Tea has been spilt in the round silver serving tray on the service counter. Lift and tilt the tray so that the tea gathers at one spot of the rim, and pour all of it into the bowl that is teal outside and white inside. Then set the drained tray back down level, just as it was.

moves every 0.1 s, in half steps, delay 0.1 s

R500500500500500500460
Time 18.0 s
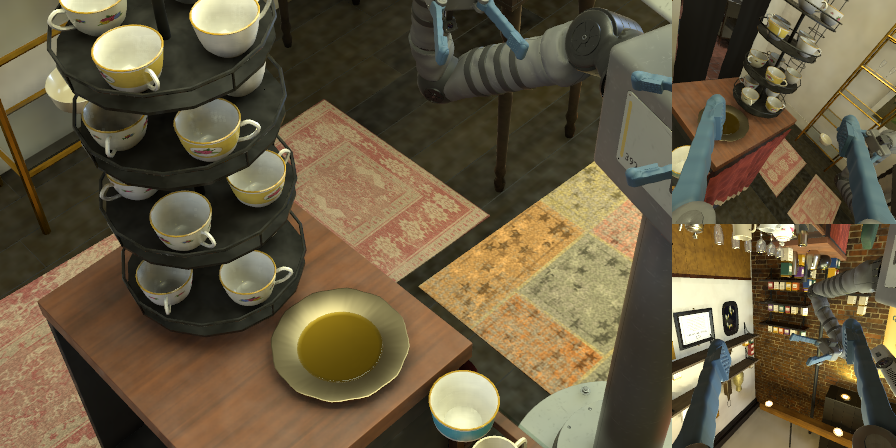C548 R541794599525513404594519527124e529868671 L579753512405519523516468593124e628799438

R497504497500500503460
R494508492502500504460
R484518482503502511500
R474530472505502518460
R461546457506504527460
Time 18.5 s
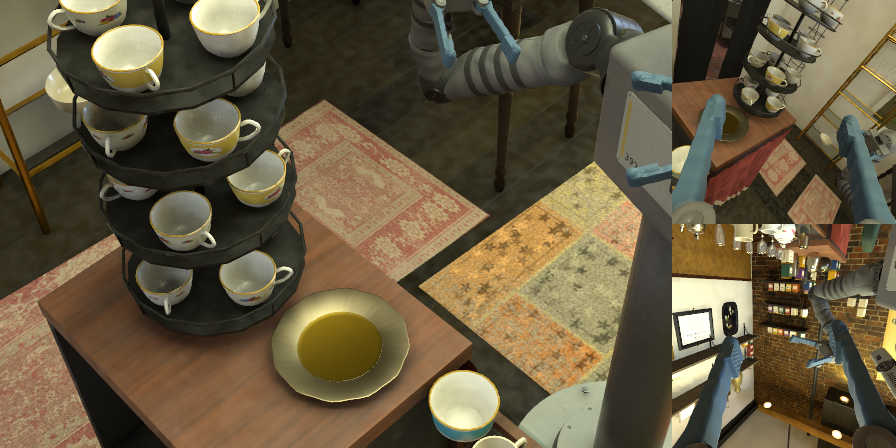C548 R540796597524515404594522527084e529868672 L579753512405519523516468593124e628799438

R448560445508504536460
R437572432509506543460
R430582423511506550460e509502514
R424590418513508555461e508502510
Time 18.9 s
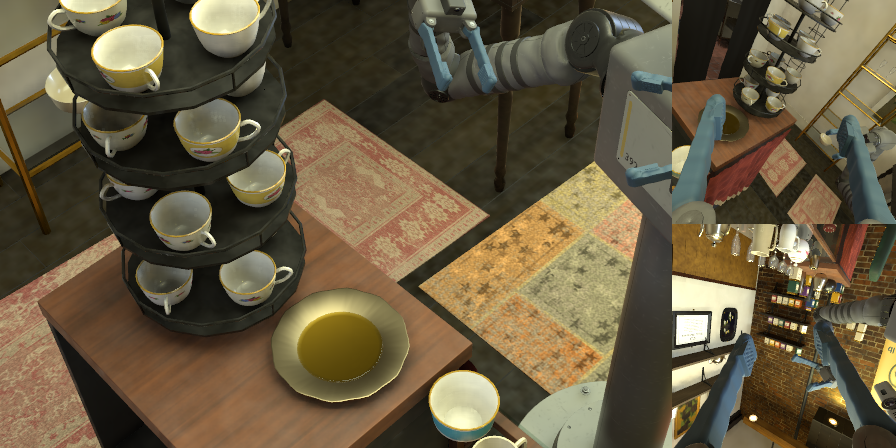C548 R531805588518523405588539527044e531869674 L579753512405519523516468593124e628799438

R421592415514508556500e503502506
R421594415514508556500e503500503
R421594415513508557500e500502497
R419594413513508557500e498504493
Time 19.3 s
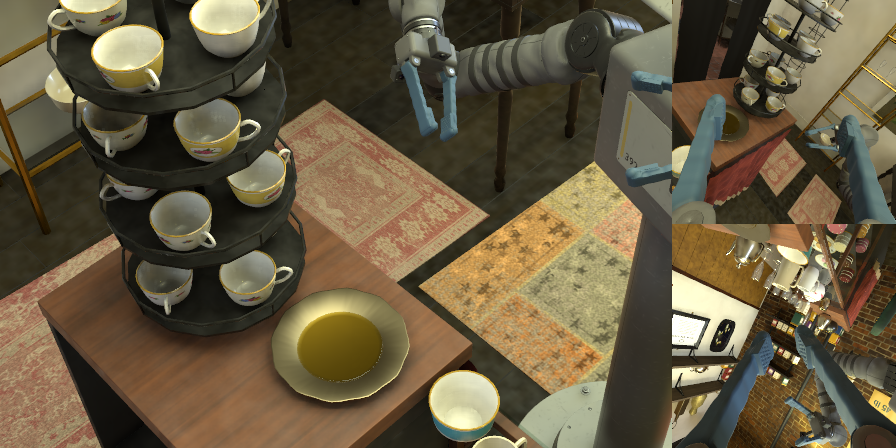C548 R519820574507534406573562528013e532870674 L579753512405519523516468593124e628799438

R419592413513510557500e496506486
R421592415513510557500e495510479
R422590416513508557500e497516473
R428590419513508555500
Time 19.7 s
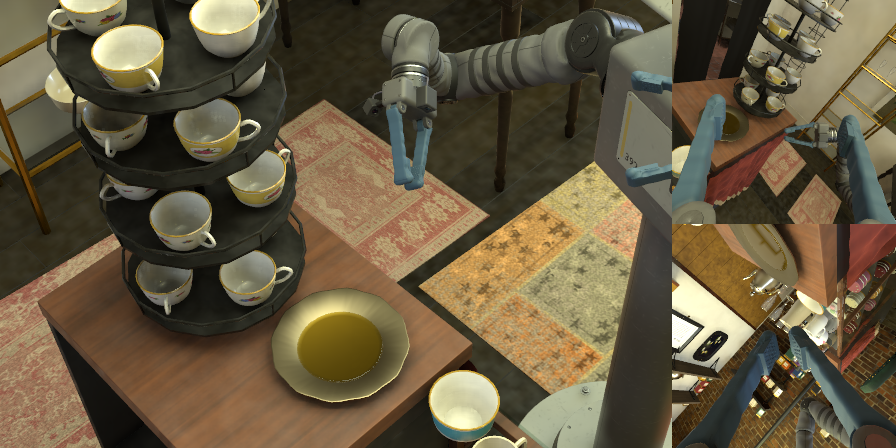C548 R506835561491541409552580530013e531871671 L579753512405519523516468593124e628798438

R432588423513508552500
R444582428511508548500
R454574437509506543500
R466562448506506535500
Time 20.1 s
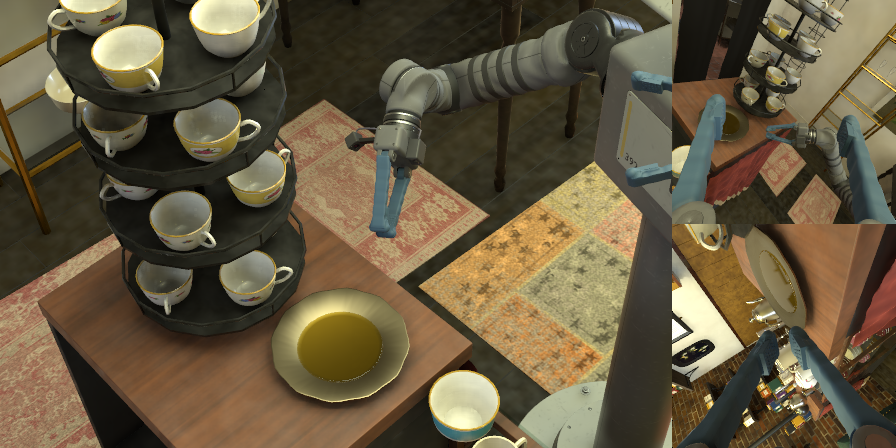C548 R495849548476542412530589535013e531875666 L579753512405519523516468593124e628799438

R475550459506504527500
R484538470504504520500e510524480
R491526481504502514500e509518484
R497516489
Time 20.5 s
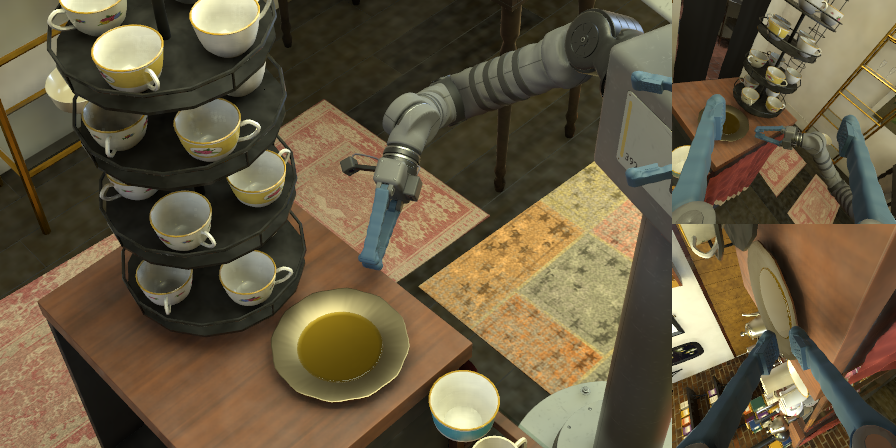C548 R491857542469541414517591537013e533878663 L579753512405519523516468593124e628799438

R497508494
hold
hold
hold
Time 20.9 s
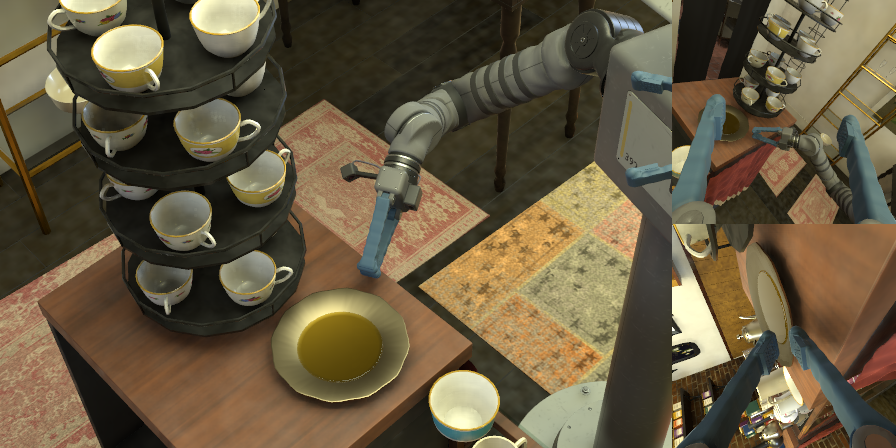C548 R491858541467541415515591538013e533879662 L579753512405519523516468593124e628799438

R500504497
R498510493
R498518487
R495524482
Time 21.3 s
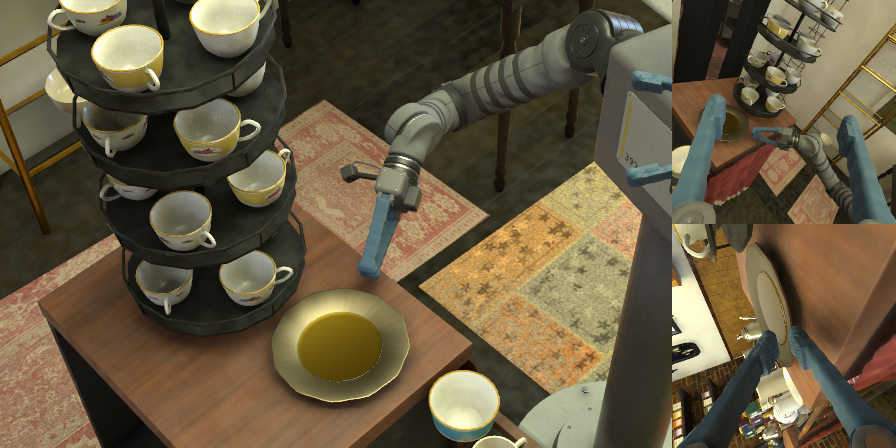C548 R491859540467541415515591538013e533880662 L579753512405519523516468593124e628799438

R493526478
R492524476
R492516476
R490508475
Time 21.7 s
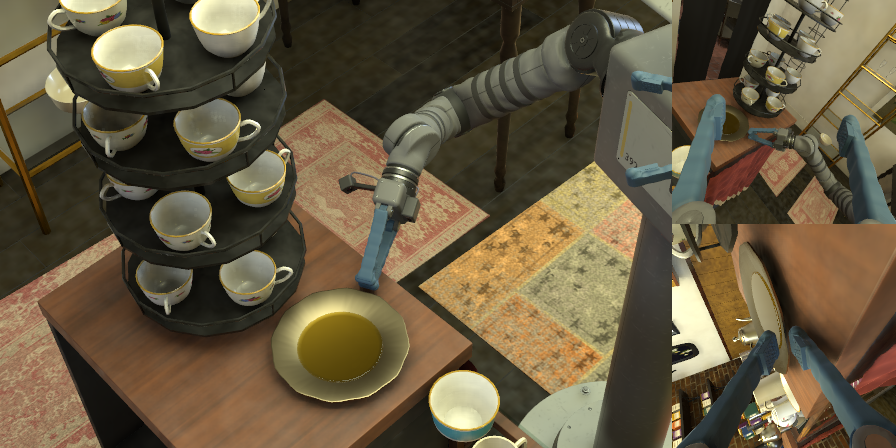C548 R490863537467541415515591538013e534881659 L579753512405519523516468593124e628799438

R490504475
R492502476
R492500479
R495500482
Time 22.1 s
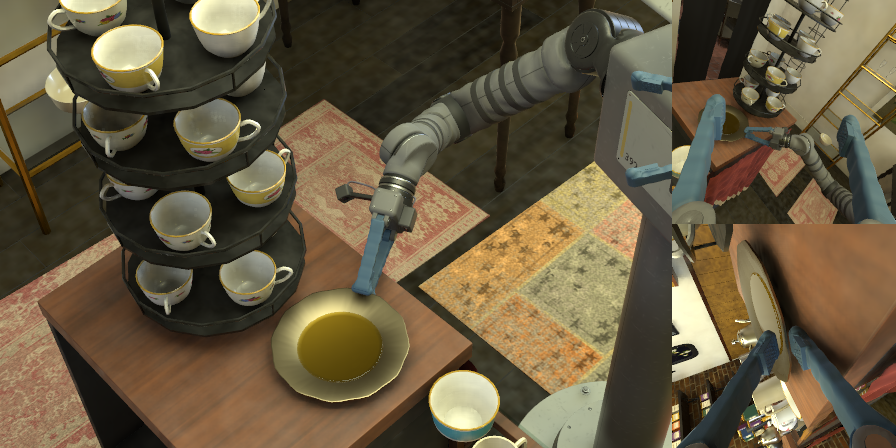C548 R488864533467541415515591538013e533881655 L579753512405519523516468593124e628799438

R495500488
R497500492
R497500494
hold
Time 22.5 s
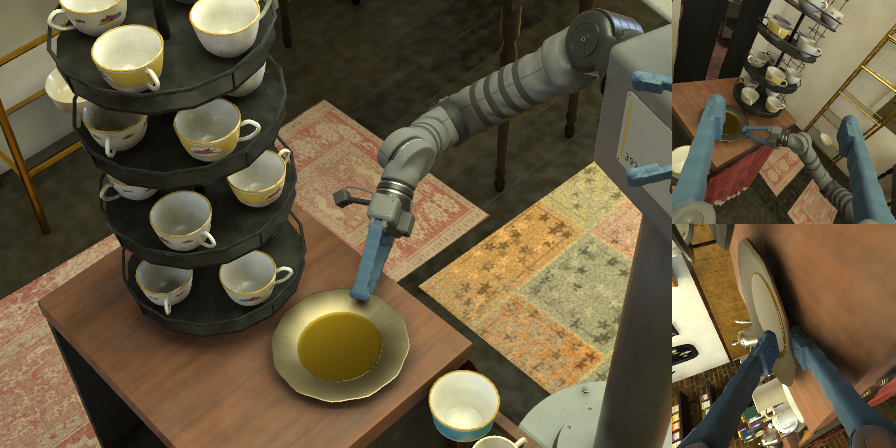C548 R487864531467541415515591538013e532881653 L579753512405519523516468593124e628799438

hold
hold
R500500500500500500487
hold
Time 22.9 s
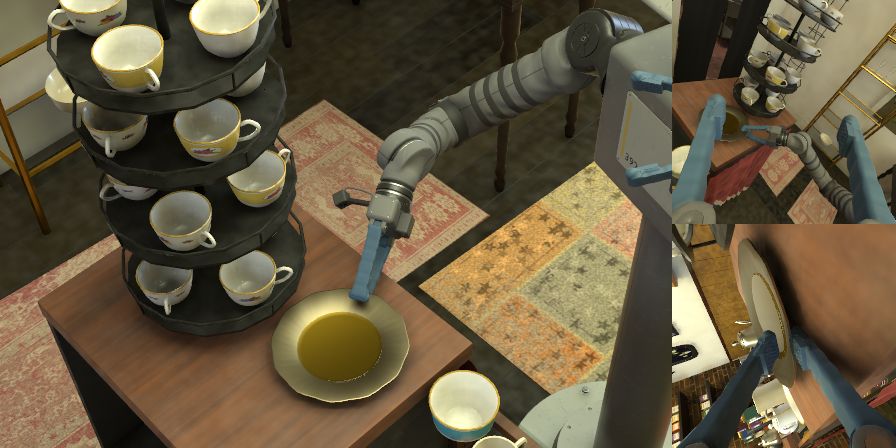C548 R487864531467541415515591538013e532881653 L579753512405519523516468593124e628799438

hold
hold
hold
hold
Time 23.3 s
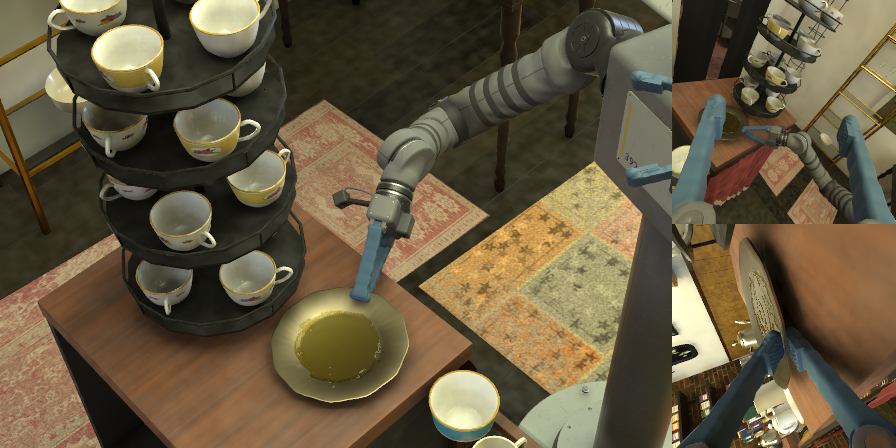C548 R487864531467541415514591538002e532881653 L579753512405519523516468593124e628799438

hold
R501498501
R503498503
R507498507
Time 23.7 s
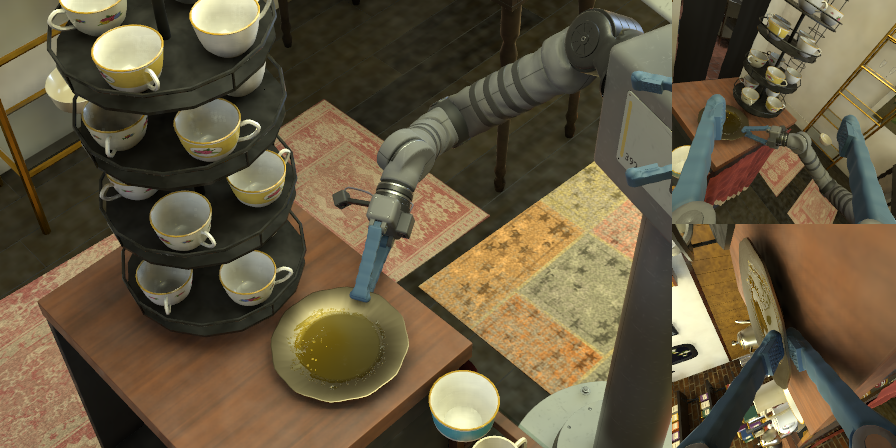C548 R487864531467541415514591538002e532881653 L579753512405519523516468593124e628799438

R512500508497500500500
R516500512
R522500514
R526500518497498500500
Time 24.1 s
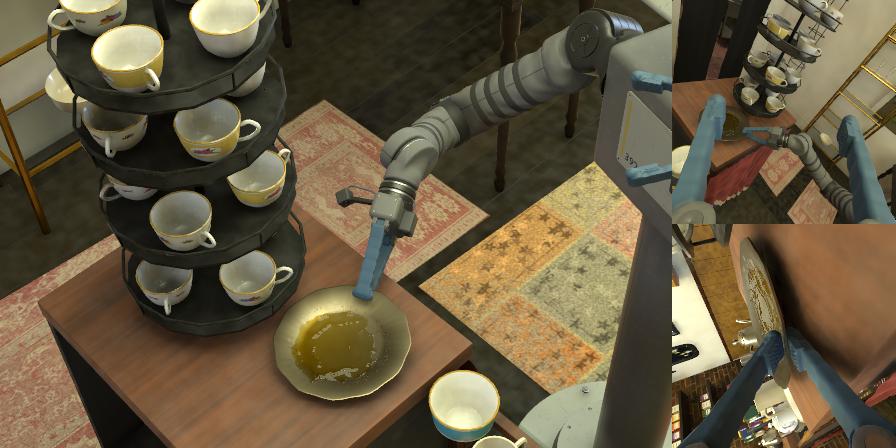C548 R489864532467540414514592537002e533882655 L579753512405519523516468593124e628799438

R531500523496498502500
R535500524494498500500e528516528
R540500528494498500500e531518531
R544500529494498500500
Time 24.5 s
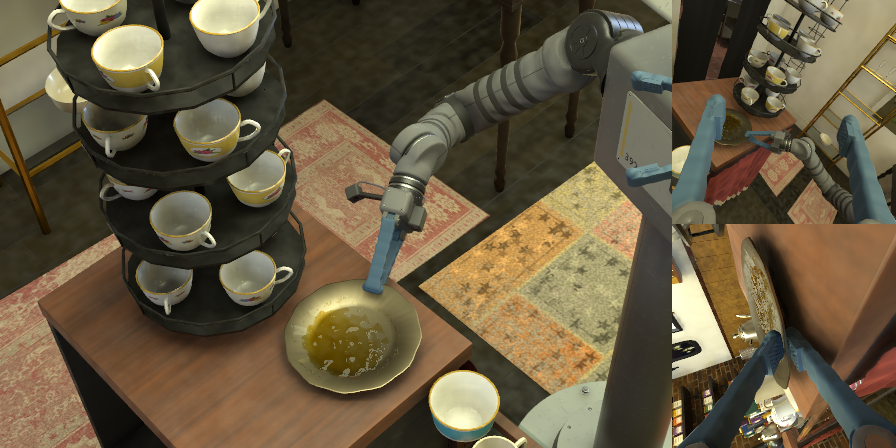C548 R494864535467538413513593535002e537884660 L579753512405519523516468593124e628799438

R547500532496498502500
R547500532494498500500
R545500530494498500500
R540500528494498500500
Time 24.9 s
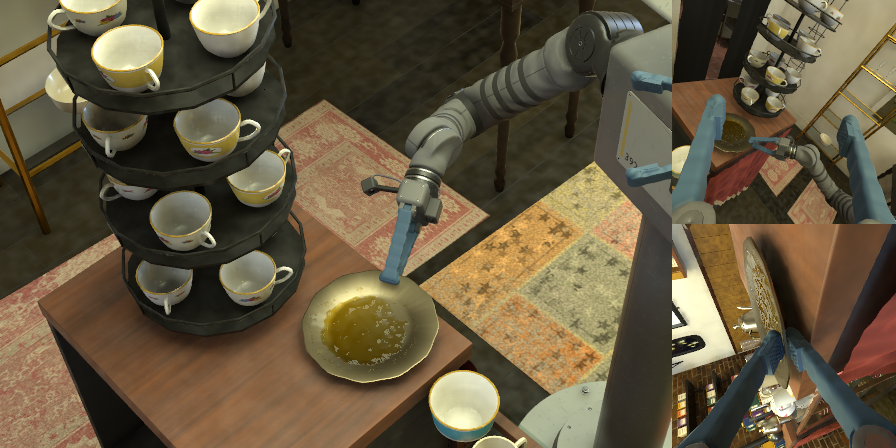C548 R501864540467535412512594533002e543886666 L579753512405519523516468593124e628799438

R535500527496498502500
R531500523496498502500
R528500520496498502500
R523500516
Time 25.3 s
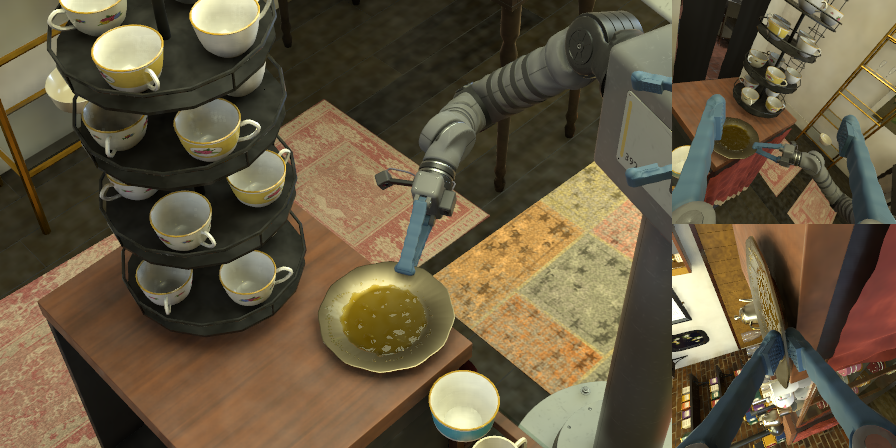C548 R507864544468532411511595531002e547887671 L579753512405519523516468593124e628799438

R519500512497498500500
R513500509
R510500507
hold
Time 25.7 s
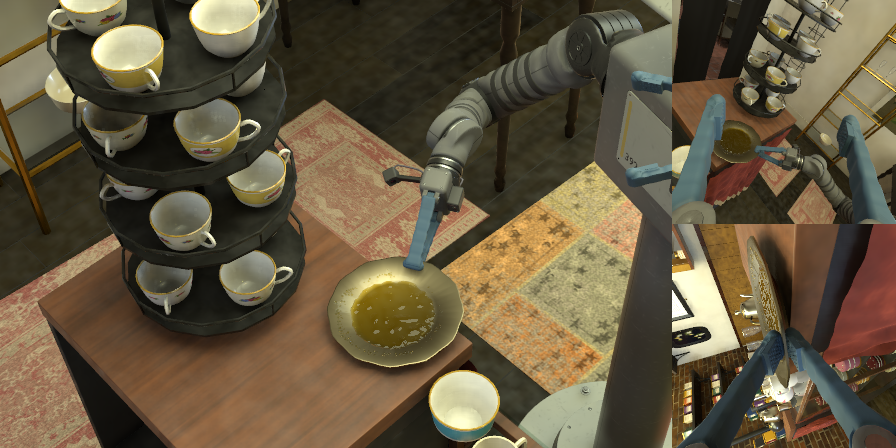C548 R510864546468531410510595530002e550887674 L579753512405519523516468593124e628799438

hold
hold
hold
hold
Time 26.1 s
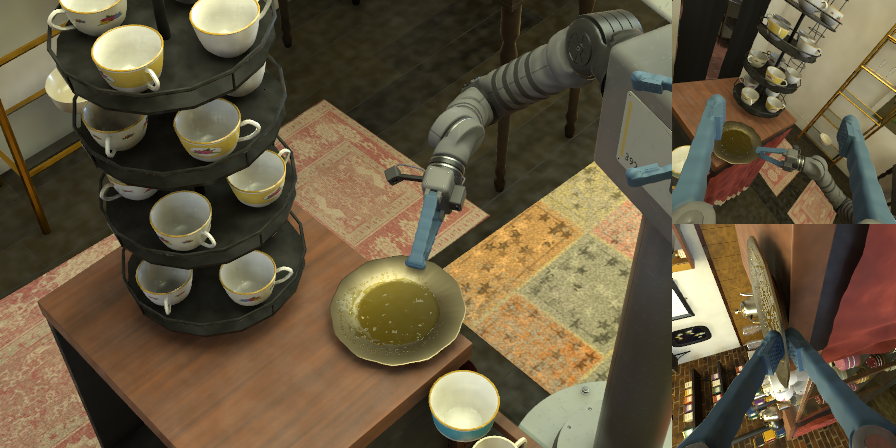C548 R510864547468531410510595529002e550887674 L579753512405519523516468593124e628799438

hold
hold
hold
hold
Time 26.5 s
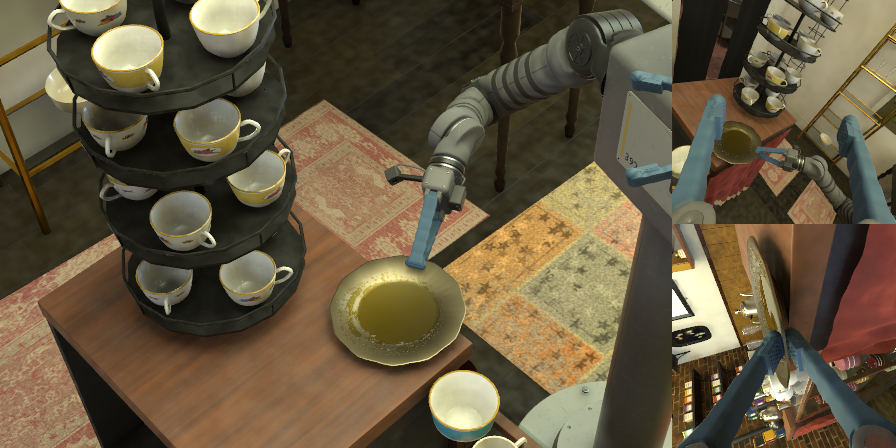C548 R510864547468531410510595529002e550887674 L579753512405519523516468593124e628799438

hold
hold
hold
hold
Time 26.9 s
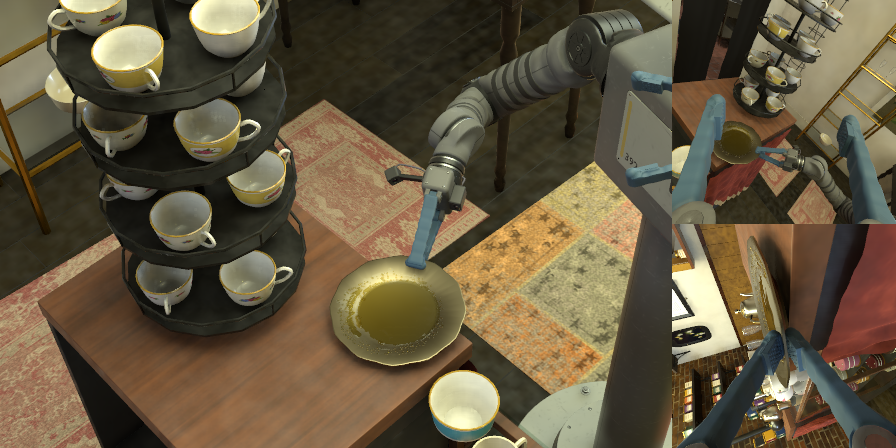C548 R510864547468531410510595529002e550887674 L579753512405519523516468593124e628799438

hold
hold
hold
R500500500499500499510
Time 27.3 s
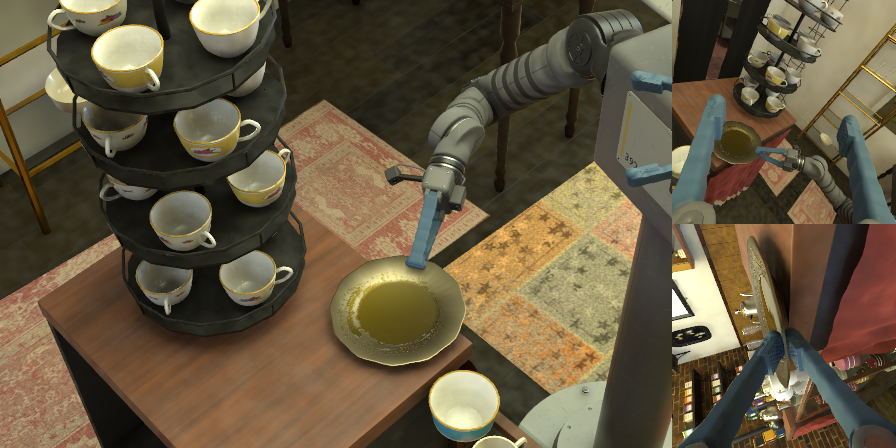C548 R510864547468531410510595529002e550887674 L579753512405519523516468593124e628799438

R500500500499500499507
hold
hold
hold
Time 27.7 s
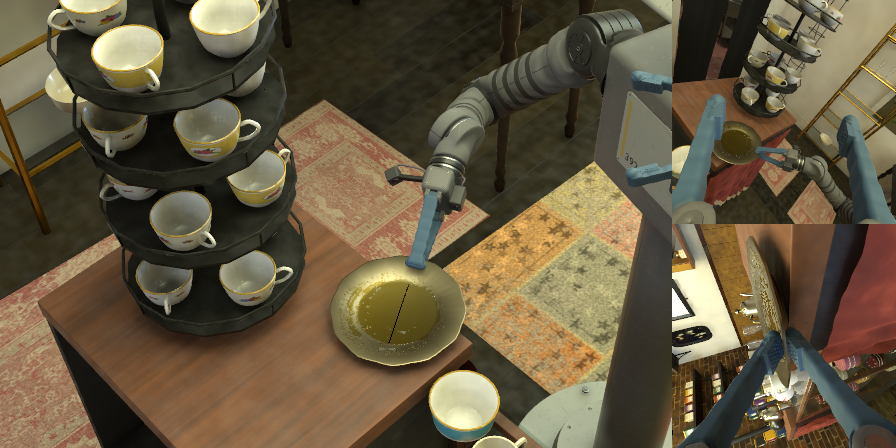C548 R510864547468531410510595529014e550888674 L579753512405519523516468593124e628799438

hold
hold
R499500499496500502500e511510497
R498500496492500503500e524518497
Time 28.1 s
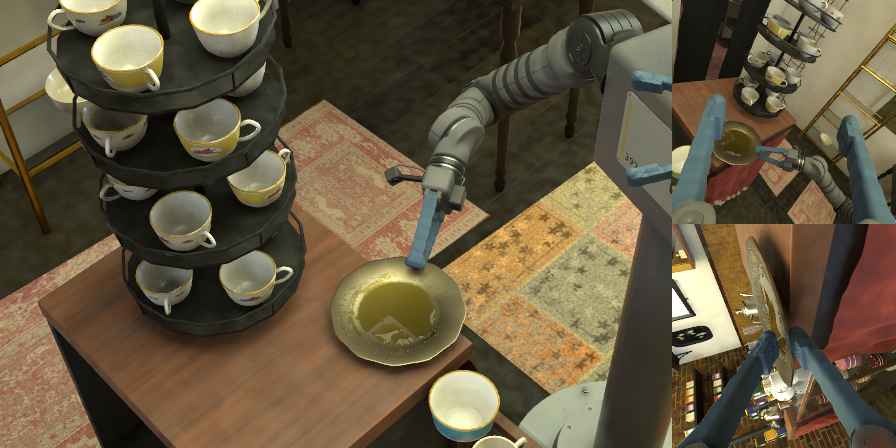C548 R510864547468531410510595529013e551888674 L579753512405519523516468593124e628799438

R498502493485500508500e541526499
R498504490479498511500e552532502
R495504490475500513500e560532503
R495504490472500513500e560530503
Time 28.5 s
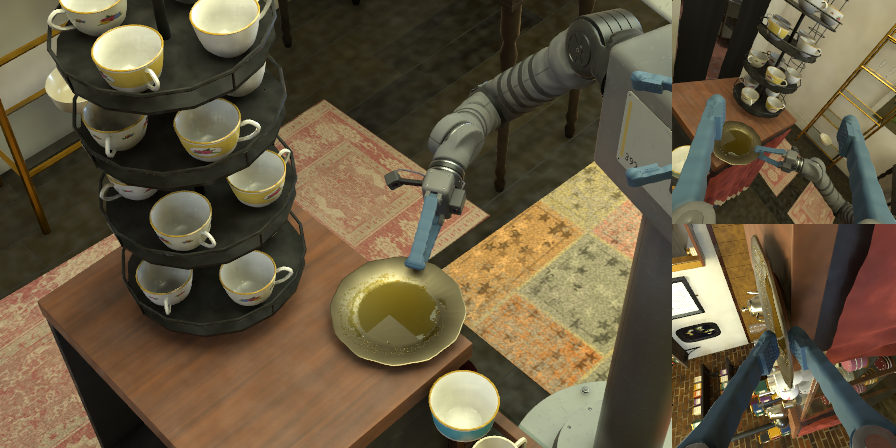C548 R510864545468522408506598521013e557892674 L579753512405519523516468593124e628799438

R497504489471500514500
R497504489472500513500
R497504492476500511500
R497504494482500508500
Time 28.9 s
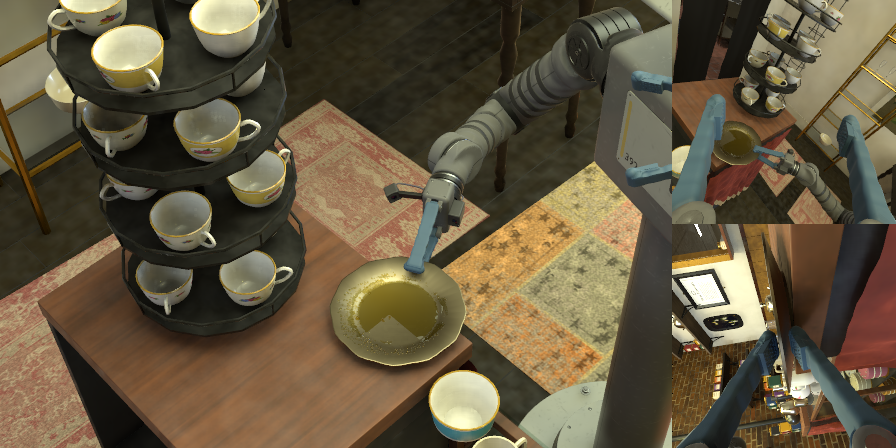C548 R509865544467505406499600506013e565895674 L579753512405519523516468593124e628799438

hold
hold
hold
hold
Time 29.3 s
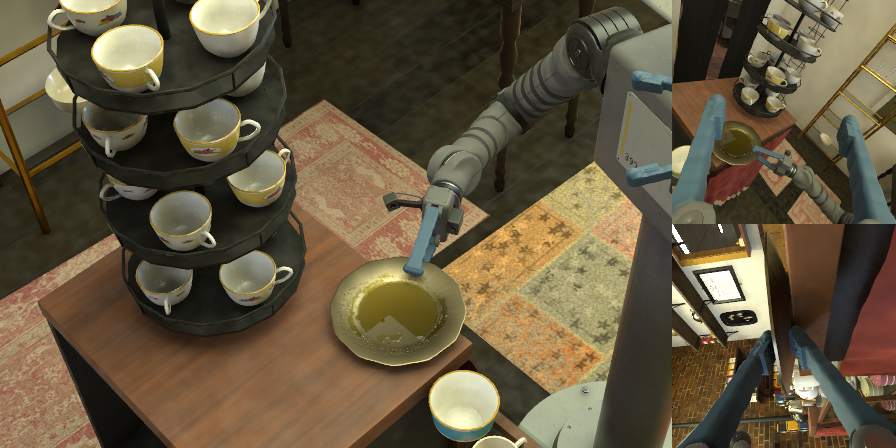C548 R509865543467499406496600500013e566896675 L579753512405519523516468593124e628799438

hold
hold
hold
hold
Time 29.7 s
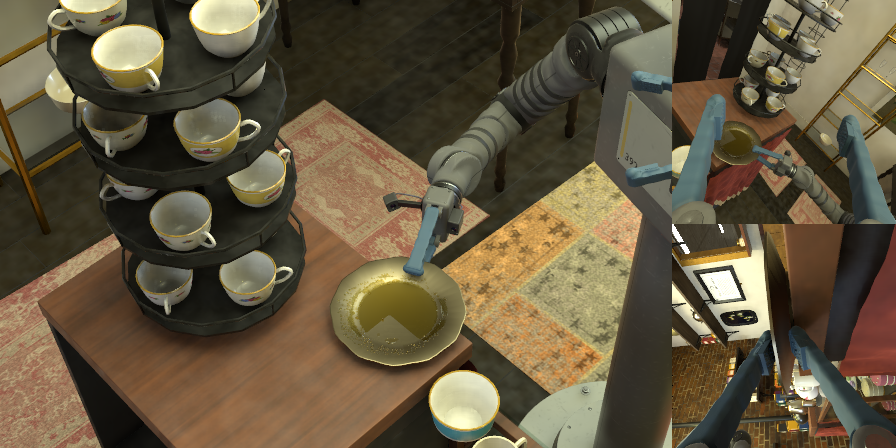C548 R509865543467498406496600500013e566896675 L579753512405519523516468593124e628799438

hold
hold
hold
R500500500500500500487
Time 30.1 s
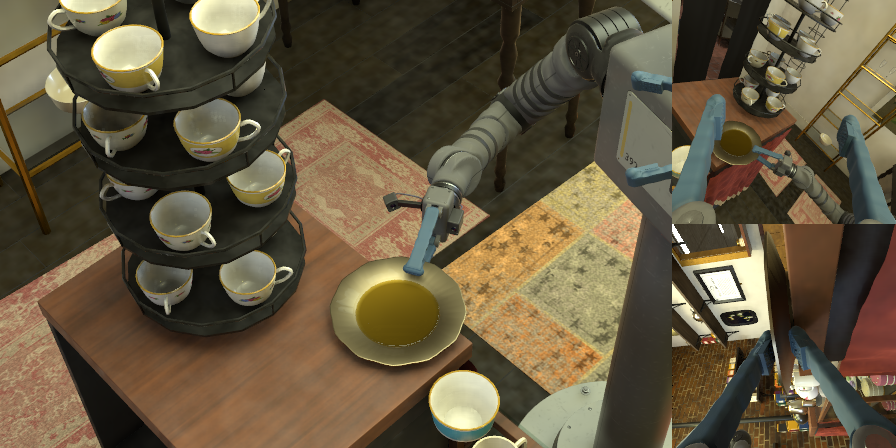C548 R509865543467499406496600500013e566896675 L579753512405519523516468593124e628799438

hold
hold
hold
hold
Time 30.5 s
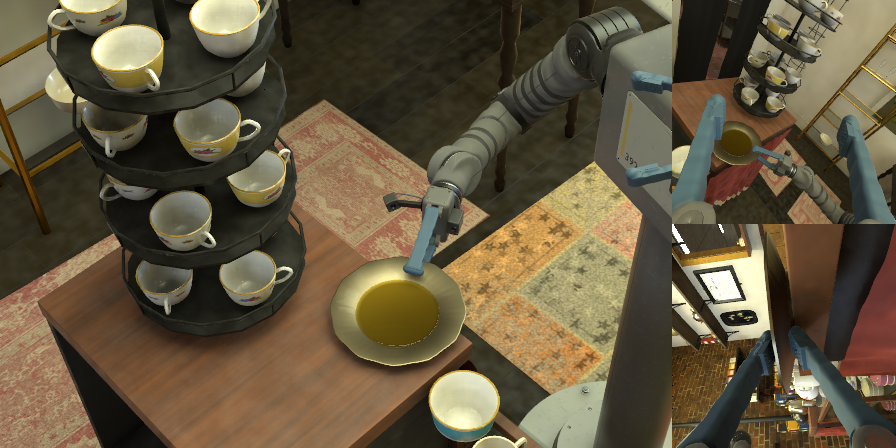C548 R509865543467498406496600500008e566896675 L579753512405519523516468593124e628799438

hold
hold
hold
R500498500
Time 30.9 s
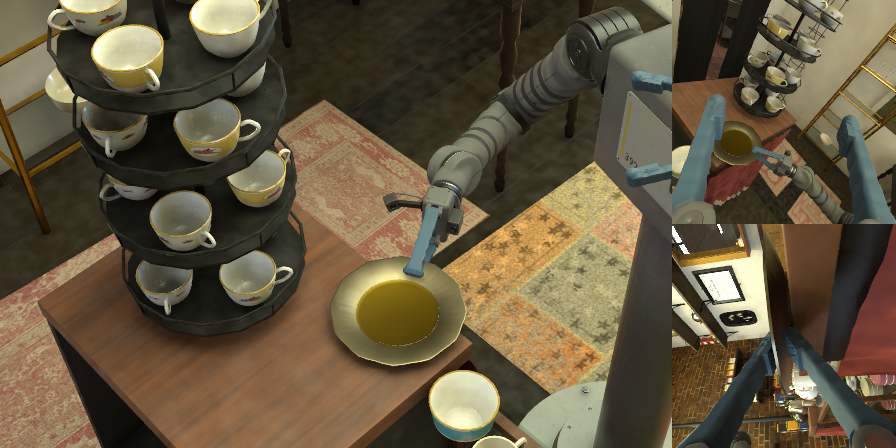C548 R509865543467499406496600500002e566896675 L579753512405519523516468593124e628799438

hold
R500494500
R500492500
R500490497
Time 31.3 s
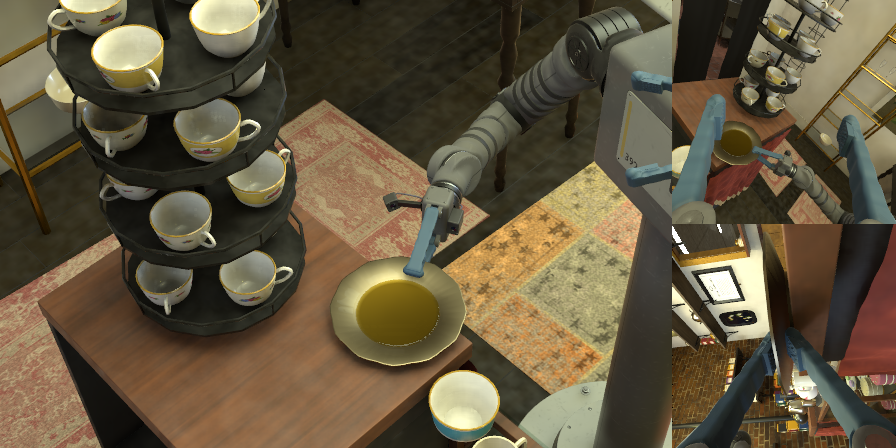C548 R509865543467499406496600501002e566896674 L579753512405519523516468593124e628799438

R501488493497498500500
R502488489496496502500
R505490483497494500500
R506490476496490502500
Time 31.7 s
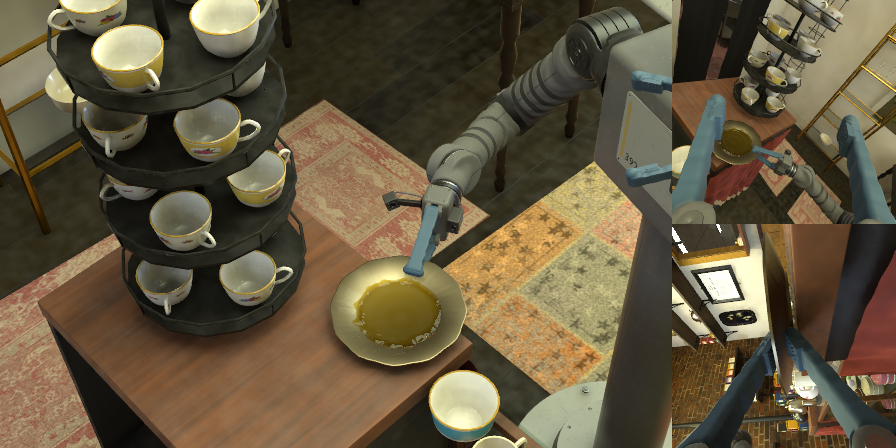C548 R509864542468499405496600500002e564895673 L579753512405519523516468593124e628799438

R508490470497488500500
R508490464496486502500
R509492460499486501500
R509494457499484501500
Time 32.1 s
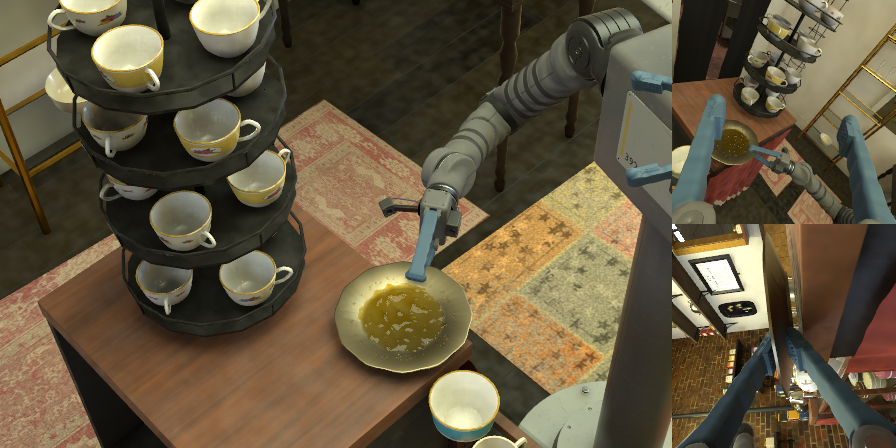C548 R510863537475498403496600499002e557893672 L579753512405519523516468593124e628799438

R509496457499484501500
R509498457497484500500
R511500458497484500500
R509500463497486500500
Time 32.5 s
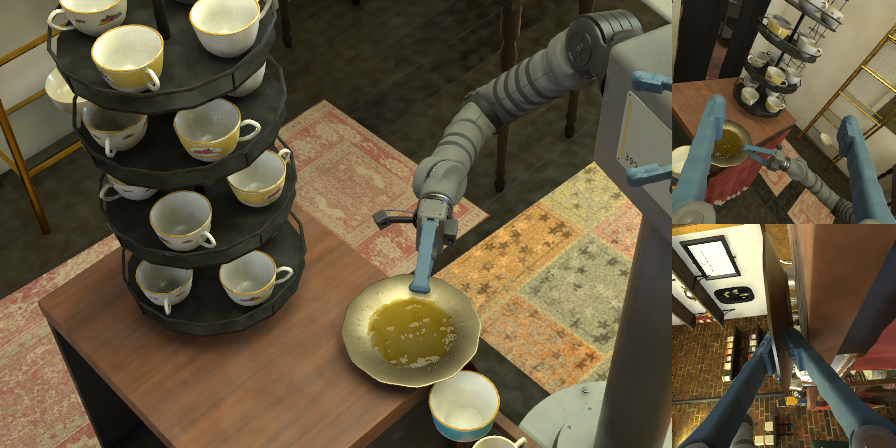C548 R512862530484498401496600499002e548889669 L579753512405519523516468593124e628799438

R508500470499490501500
R504500477499492501500
R505502483e491498486
R504502487
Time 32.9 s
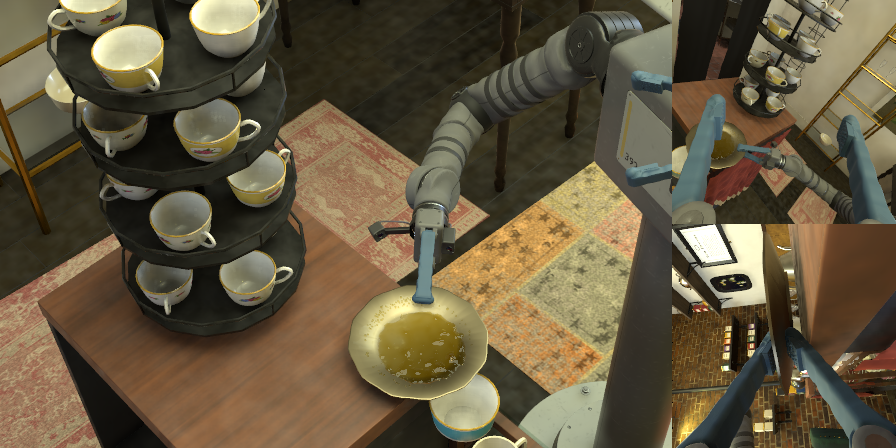C548 R513862525490499401496600499002e543886667 L579753512405519523516468593124e628799438

hold
hold
hold
hold
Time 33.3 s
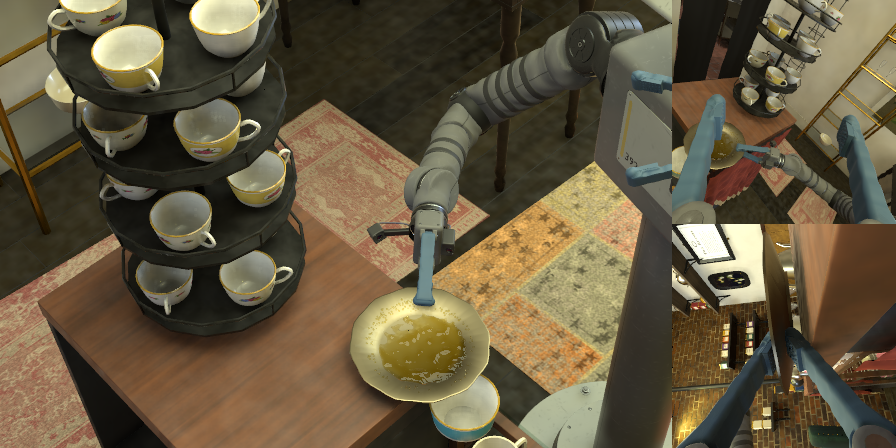C548 R513862525490499400495600500002e544887666 L579753512405519523516468593124e628799438

hold
hold
hold
hold
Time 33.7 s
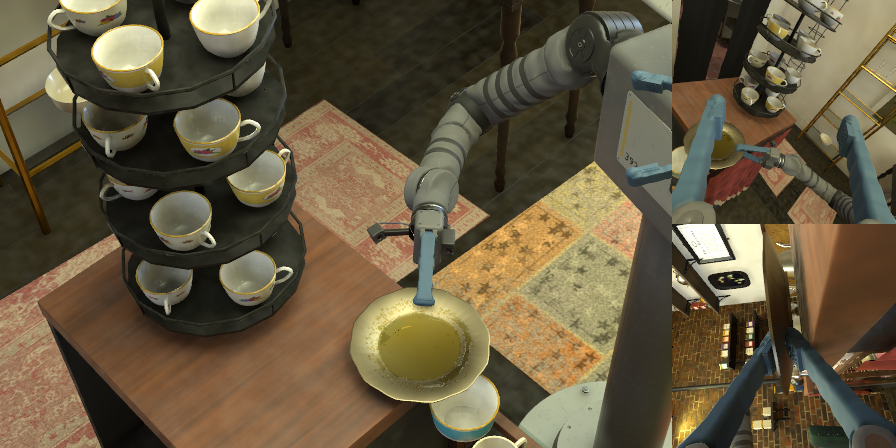C548 R513862525490499400495600500002e543887666 L579753512405519523516468593124e628799438

hold
hold
hold
hold
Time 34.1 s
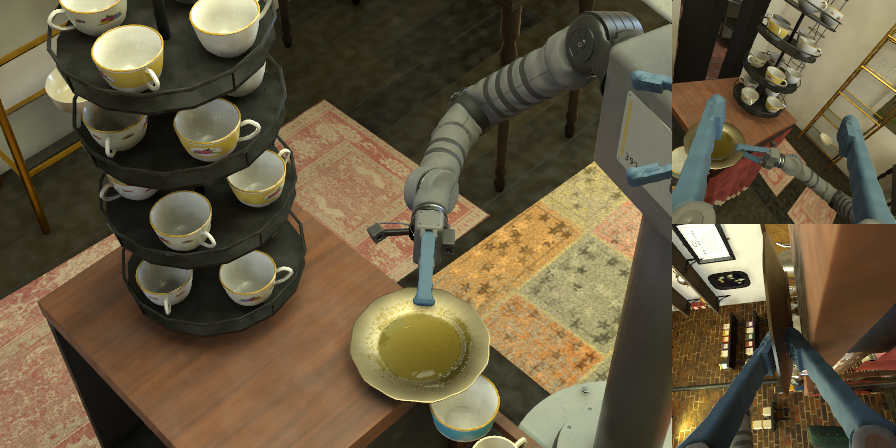C548 R513862525490499400495600500002e543887666 L579753512405519523516468593124e628799438

hold
hold
hold
hold
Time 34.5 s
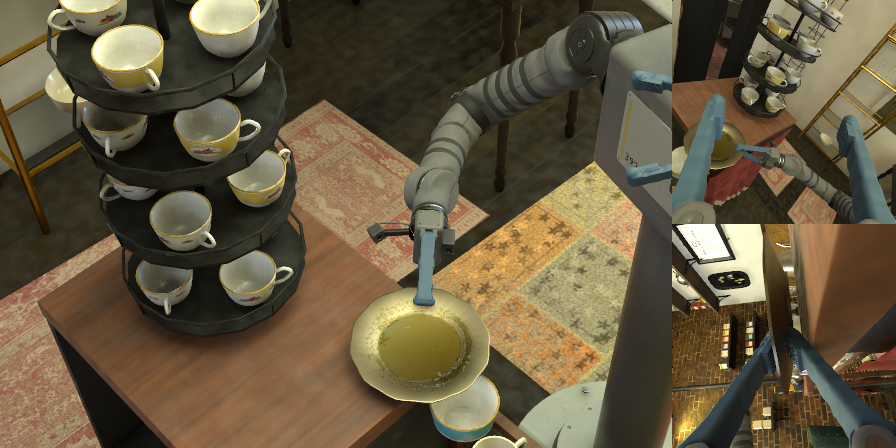C548 R513862525490499400495600500002e543887666 L579753512405519523516468593124e628799438

hold
hold
hold
hold
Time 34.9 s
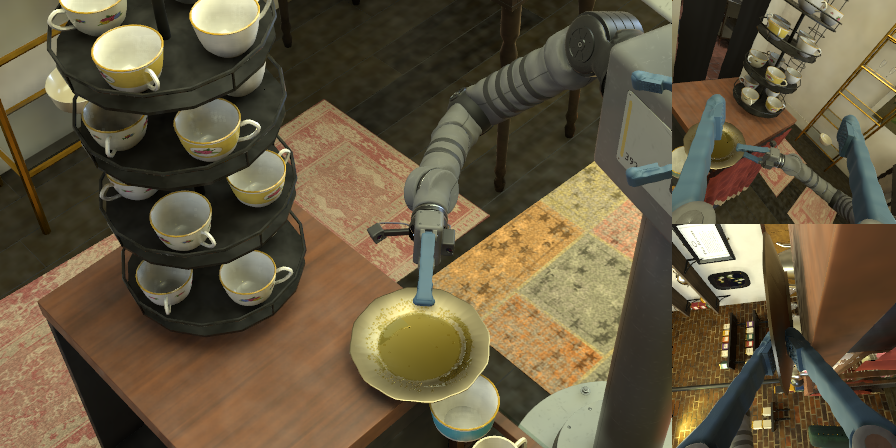C548 R513862525490499400495600500002e543887666 L579753512405519523516468593124e628799438

hold
hold
hold
hold
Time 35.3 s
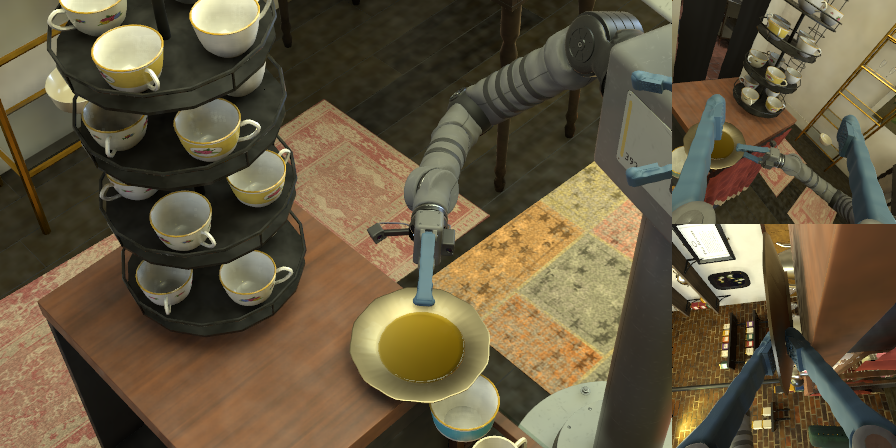C548 R513862525490499400495600500002e543887666 L579753512405519523516468593124e628799438

hold
R503502494
R503502494497498500500
R503500494
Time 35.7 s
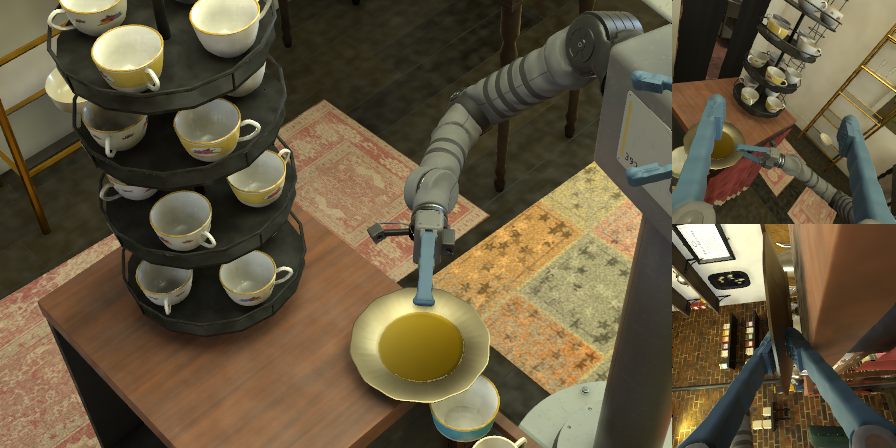C548 R513862525490499400495600500002e543887666 L579753512405519523516468593124e628799438

R503500494500498500500
R501498496
R501496496500500503500
hold
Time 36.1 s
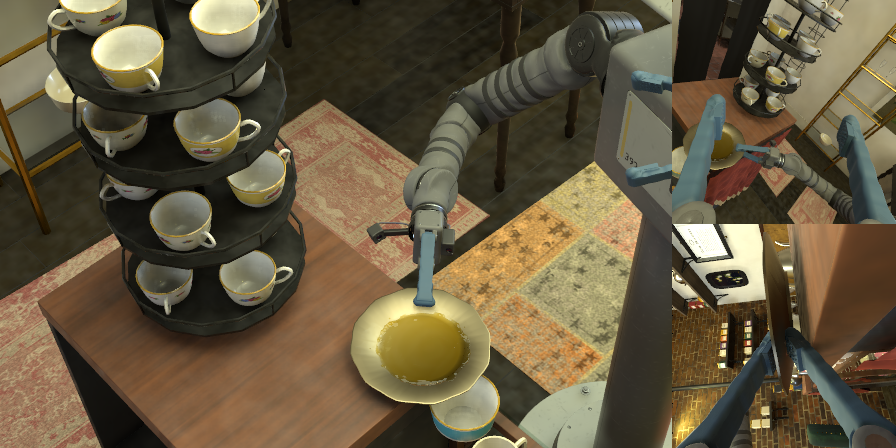C548 R513862525491501400495600501002e543886666 L579753512405519523516468593124e628799438

R501492499500500503500
R500492500500500503500
R500490500500500503500
R500492500502500504500
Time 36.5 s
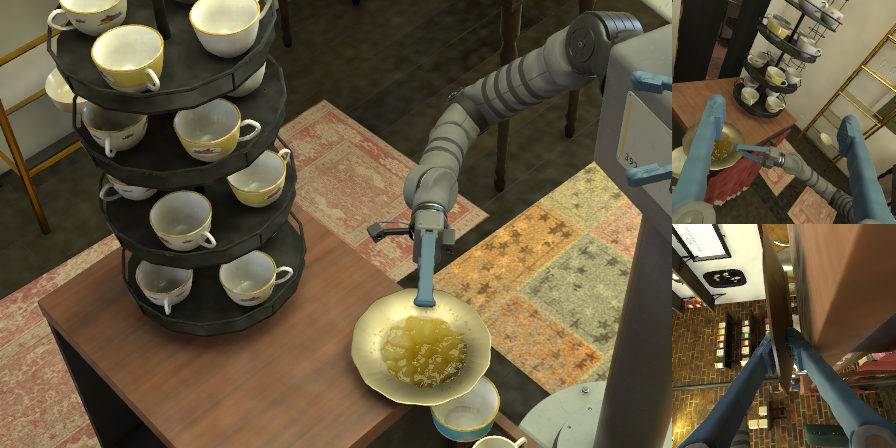C548 R513862524491502400493600502002e542886665 L579753512405519523516468593124e628799438

hold
R503492500500500503500
hold
R503494500499500501500
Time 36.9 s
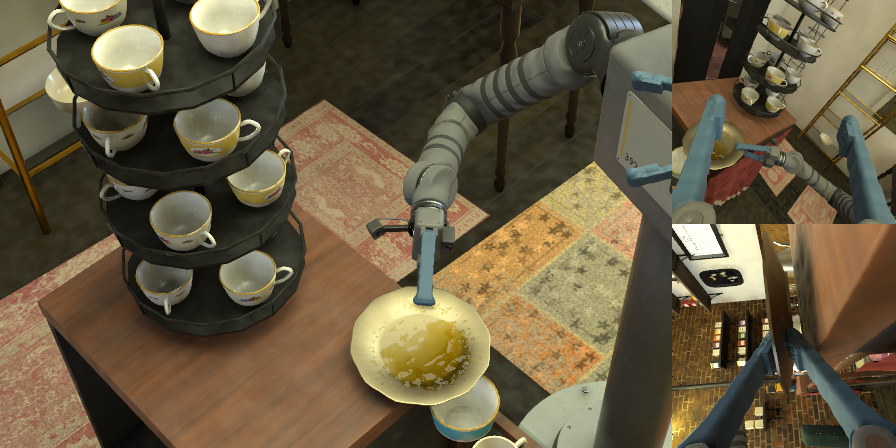C548 R513861524491503400492600504002e541886665 L579753512405519523516468593124e628799438

R501496499499500501500
R500496500
R500496500499500501500
hold
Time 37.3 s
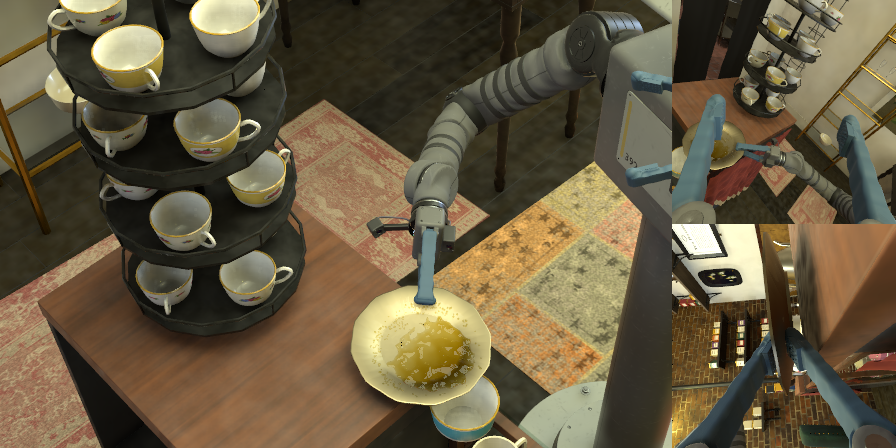C548 R513861524491504400491600505002e541885665 L579753512405519523516468593124e628799438

hold
hold
hold
hold
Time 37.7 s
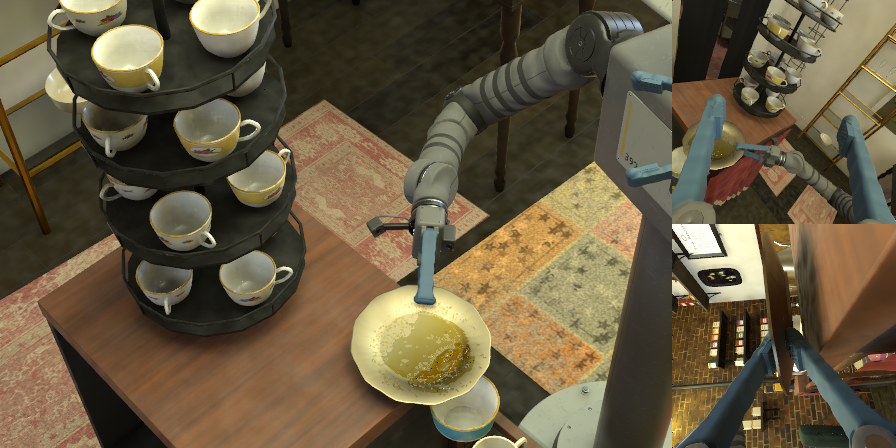C548 R513860524491504400491599505002e541885665 L579753512405519523516468593124e628799438

hold
hold
hold
hold
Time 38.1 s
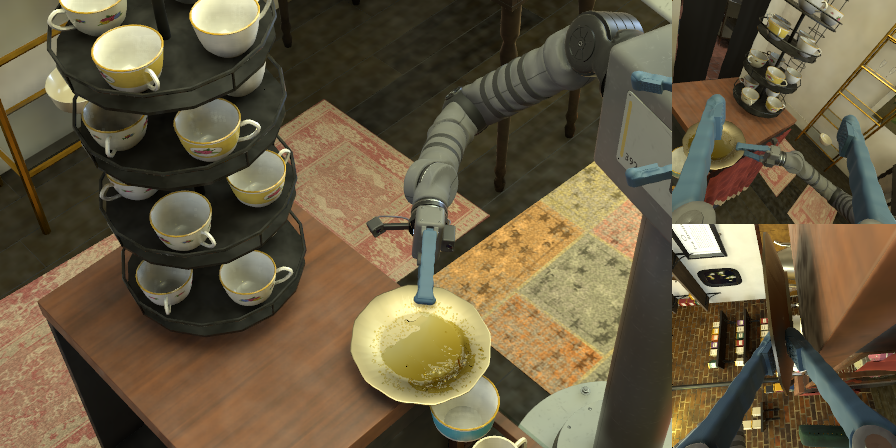C548 R513860524491504400491599505002e541885665 L579753512405519523516468593124e628799438

hold
hold
hold
hold
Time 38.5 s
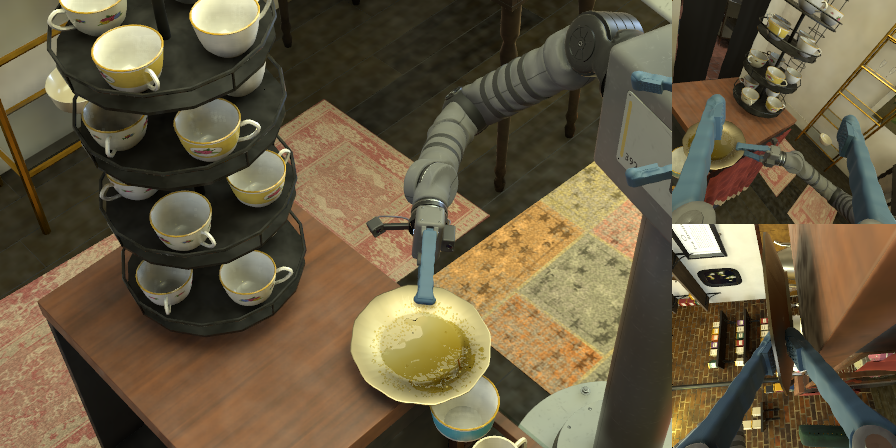C548 R513860524491504400491599505002e541885665 L579753512405519523516468593124e628799438

hold
hold
hold
hold
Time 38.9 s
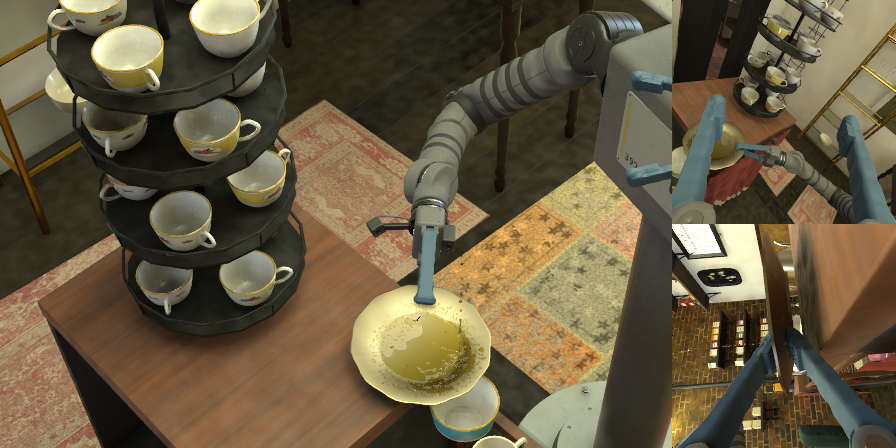C548 R513860524491504400491599505002e541885665 L579753512405519523516468593124e628799438

hold
hold
hold
hold
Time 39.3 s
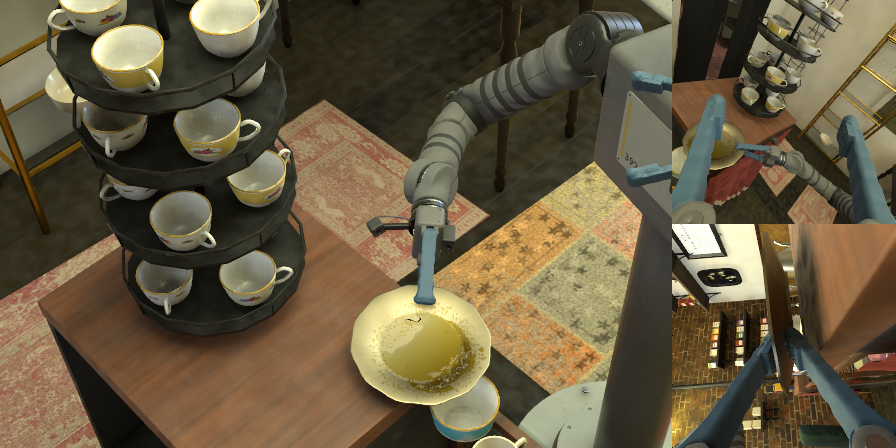C548 R513860524491504400491599505002e541885665 L579753512405519523516468593124e628799438

hold
hold
hold
hold
